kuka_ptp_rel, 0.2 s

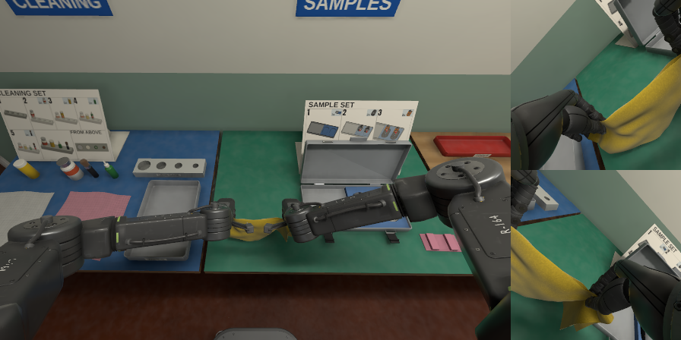R joints 69 29 -122 101 15 -62 112, 459 -95 126, 0 0 -100, 100 0 0, 0, tips 13 30 105, 17 43 106, 4 41 105, -11 38 103, -23 40 92. L joints 46 32 -91 100 8 -67 88, 460 78 126, 0 0 -100, -100 1 0, 0, tips 14 -34 106, 22 -43 106, 4 -42 107, -10 -38 103, -24 -40 92. Torso joints 937. Base. Head 0 52. Camera 129 0 800, 61 0 -79, 0 -100 0

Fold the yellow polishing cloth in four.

R: PTP_REL {A1 3.53, A2 -1.12, A3 1.32, A4 -4.98, A5 6.30, A6 4.35, A7 -5.11}
L: PTP_REL {A1 4.09, A2 -1.83, A3 1.77, A4 -5.19, A5 5.78, A6 2.42, A7 -4.55}
